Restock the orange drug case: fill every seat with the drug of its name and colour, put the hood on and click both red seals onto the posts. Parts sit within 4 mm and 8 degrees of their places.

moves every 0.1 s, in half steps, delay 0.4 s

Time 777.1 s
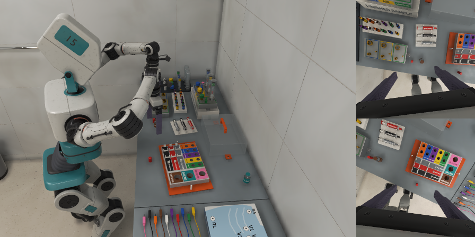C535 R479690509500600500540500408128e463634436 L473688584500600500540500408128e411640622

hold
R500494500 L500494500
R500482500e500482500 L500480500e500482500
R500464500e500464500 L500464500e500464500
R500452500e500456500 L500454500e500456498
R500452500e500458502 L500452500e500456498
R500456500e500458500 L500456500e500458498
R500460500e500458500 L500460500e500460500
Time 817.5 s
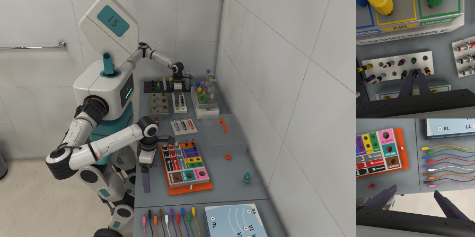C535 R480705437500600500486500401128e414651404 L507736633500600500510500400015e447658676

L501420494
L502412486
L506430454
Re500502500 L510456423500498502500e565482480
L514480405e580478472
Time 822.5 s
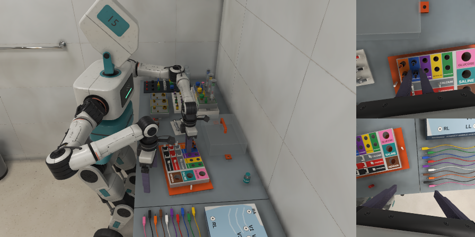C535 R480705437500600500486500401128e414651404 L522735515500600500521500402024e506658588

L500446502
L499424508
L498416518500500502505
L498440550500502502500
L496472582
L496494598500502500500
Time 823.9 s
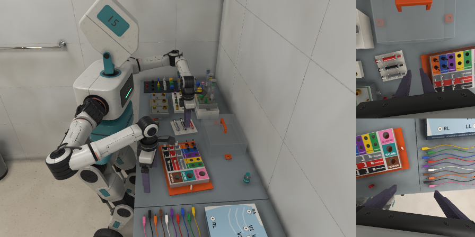C535 R480705437500600500486500401128e414651404 L521718557500600500517500401029e502650627

L496508600
L496508600502502502500
L496506600
L494506600502502500500
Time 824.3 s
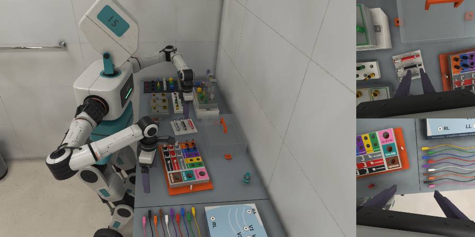C535 R480705437500600500486500401128e414651404 L520719576500600499515499401029e492651646

L494506600
L496506600502504500500
L496506600
L496508600500502500500
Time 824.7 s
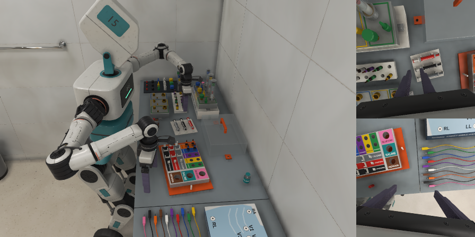C535 R480705437500600500486500401128e414651404 L519721598500600500514500401029e478653661

L494508600500502500500
L496506598502502500500
L497504592502502500500
L497504574
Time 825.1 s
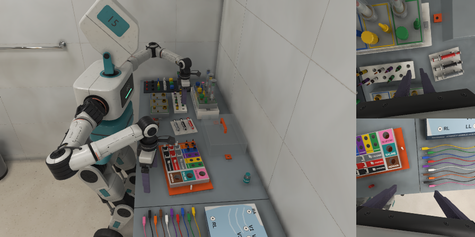C535 R480705437500600500486500401128e414651404 L518722620500600500511500401029e462656671

L498504552
L499502526502502500500
L499500508
hold
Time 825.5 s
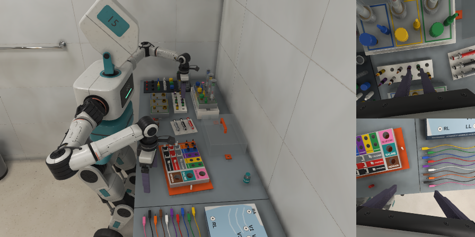C535 R480705437500600500486500401128e414651404 L517723640500600499510500401029e451657676

hold
L500516498
L500534498
L500542500
L500542500
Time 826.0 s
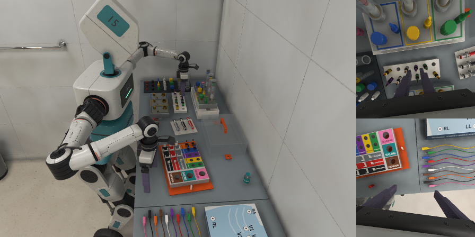C535 R480705437500600500486500401128e414651404 L517724644499600500509500400029e449657676

L500538500
L500530500
L500518500
hold
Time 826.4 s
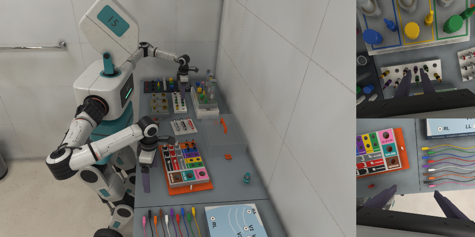C535 R480705437500600500486500401128e414651404 L517731644499600500509500400029e450658676

hold
L500500500500500498483
hold
hold
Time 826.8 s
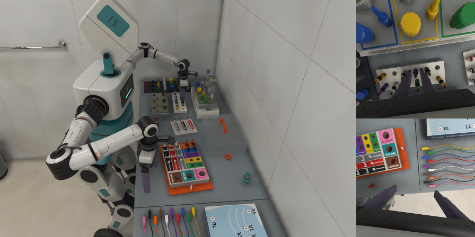C535 R480705437500600500486500401128e414651404 L517736643499600500509500400029e450658676

hold
hold
hold
hold
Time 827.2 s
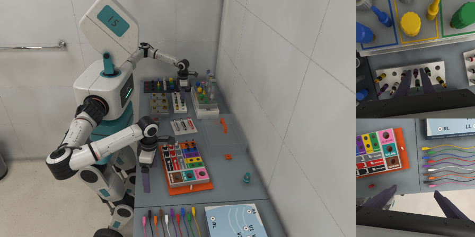C535 R480705437500600500486500401128e414651404 L517736643500600500509500400015e450658676

hold
L500474500
L500444500
L500420496
L500412486
L501432456500498502500
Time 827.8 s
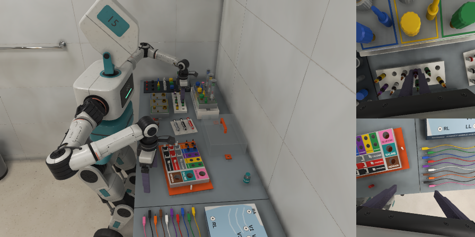C535 R480705437500600500486500401128e414651404 L517734643500600500509500400015e449658676

Re500500502 L505460424e546484486
L508482406500498500500
L508494400500498500500
L505502398498498502500
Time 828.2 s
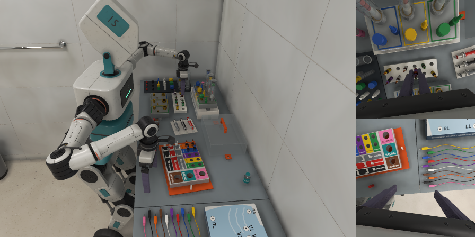C535 R480705437500600500486500401128e414651404 L517716637500600500510500401015e451657675

L507502396498498500500
L507500396498498500500e570482456
L507500398498498500500e568482452
L507500398498496500500
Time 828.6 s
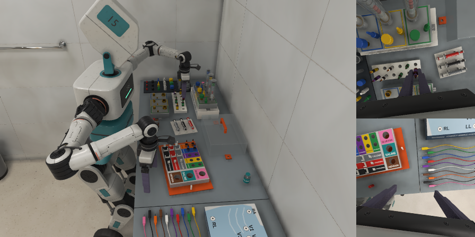C535 R480705437500600500486500401128e414651404 L518715617500600501511501401015e465654670

L507500398
L507500398
L507500398500498500500
L509500398
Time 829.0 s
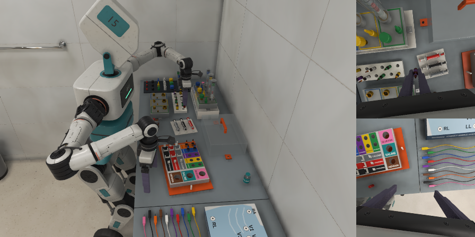C535 R480705437500600500486500401128e414651404 L519715592500600500514500401015e481650659

L509500398498498498500e551492418
L507500398498498498500e542490419
L507500398498498500500e537490416
L507500398498496500500
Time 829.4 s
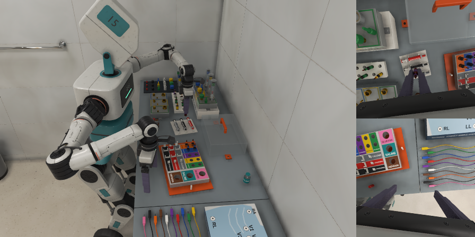C535 R480705437500600500486500401128e414651404 L521715569499600501515501401015e495649642

L506500400
L506500400
L507500398498498500500
L507500398
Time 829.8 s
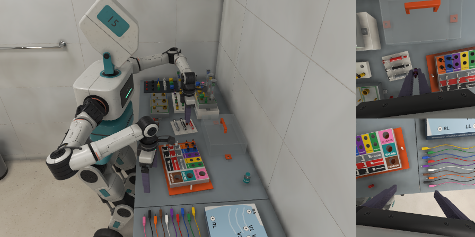C535 R480705437500600500486500401128e414651404 L522715549499600501517501402015e504647622

L507500398498498498500
L508506402498498498500
L507514412500498498500
L506530436
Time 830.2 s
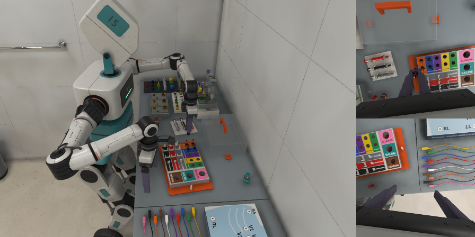C535 R480705437500600500486500401128e414651404 L523715527499600500519501402015e507648600

L505544462
L504548486
L502542496
L500526500
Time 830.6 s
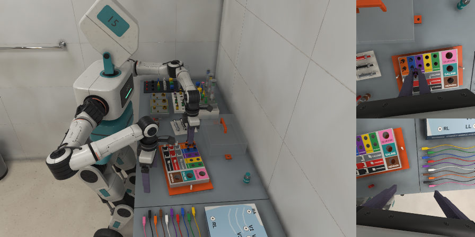C535 R480705437500600500486500401128e414651404 L524719508500600501520501402015e504650580

hold
hold
hold
L502506502
